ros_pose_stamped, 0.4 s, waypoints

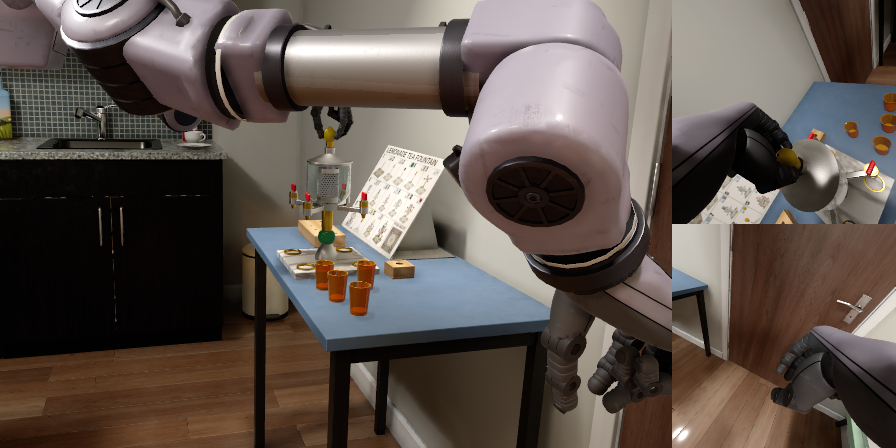R 467 -707 236, 3 26 -96, 100 2 4, 19, tips 14 30 125, 22 64 125, 5 63 125, -11 40 66, -27 38 60. L 630 399 332, 0 1 -100, -88 48 1, 23, tips 15 -25 124, 22 -63 126, 5 -64 125, -12 -42 56, -27 -39 53. Base. Camera 160 -1033 440, 32 92 -21, 95 -32 3
right_pose: {position: {x: 0.4667, y: -0.7066, z: 0.2362}, orientation: {x: -0.692, y: -0.709, z: -0.108, w: 0.081}}
right_gripper: {position: 0.0188}
right_thumb: {thumb_x: 0.0144, thumb_y: 0.0298, thumb_z: 0.1246}
right_index: {index_x: 0.0220, index_y: 0.0639, index_z: 0.1252}
right_middle: {middle_x: 0.0050, middle_y: 0.0632, middle_z: 0.1254}
right_ring: {ring_x: -0.0113, ring_y: 0.0402, ring_z: 0.0660}
right_little: {little_x: -0.0271, little_y: 0.0378, little_z: 0.0597}
left_pose: {position: {x: 0.6303, y: 0.3993, z: 0.3322}, orientation: {x: -0.511, y: 0.859, z: 0.004, w: 0.001}}
left_gripper: {position: 0.0230}
left_thumb: {thumb_x: 0.0152, thumb_y: -0.0255, thumb_z: 0.1243}
left_index: {index_x: 0.0219, index_y: -0.0632, index_z: 0.1257}
left_middle: {middle_x: 0.0050, middle_y: -0.0639, middle_z: 0.1251}
left_ring: {ring_x: -0.0117, ring_y: -0.0417, ring_z: 0.0563}
left_little: {little_x: -0.0274, little_y: -0.0388, little_z: 0.0527}
base: {forward: 0.0000, left: 0.0000, turn_left: 0.000}

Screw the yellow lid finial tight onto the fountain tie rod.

right_pose: {position: {x: 0.4674, y: -0.7066, z: 0.2363}, orientation: {x: -0.692, y: -0.709, z: -0.107, w: 0.081}}
left_pose: {position: {x: 0.6310, y: 0.4010, z: 0.3320}, orientation: {x: -0.172, y: 0.985, z: 0.001, w: -0.001}}
left_gripper: {position: 0.0084}
left_thumb: {thumb_x: 0.0160, thumb_y: -0.0452, thumb_z: 0.1186}
left_index: {index_x: 0.0210, index_y: -0.0531, index_z: 0.1227}
left_middle: {middle_x: 0.0050, middle_y: -0.0564, middle_z: 0.1222}
left_ring: {ring_x: -0.0116, ring_y: -0.0427, ring_z: 0.0557}
left_little: {little_x: -0.0274, little_y: -0.0396, little_z: 0.0509}
